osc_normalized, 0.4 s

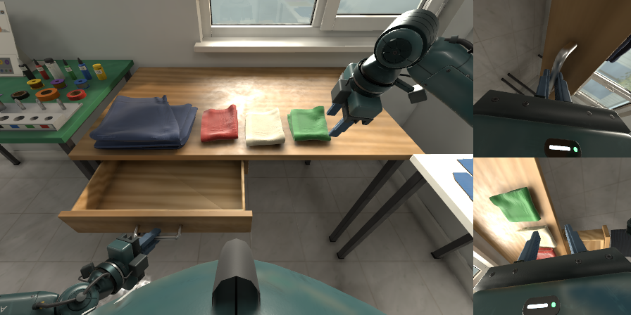R 511 -232 939, 35 6 -94, -93 10 -34, 50. L 347 220 679, 82 -34 -45, 48 1 88, 12. Base. Head 0 46. Camera 110 0 1228, 70 0 -72, 0 -100 0

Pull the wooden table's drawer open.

[0.000, 0.000, 0.000, 0.000, 0.000, 0.000, 0.09, -0.063, 0.000, 0.000, 0.000, 0.000, 0.000, 0.89, 0.000, 0.000, 0.000, 0.000, 0.000]
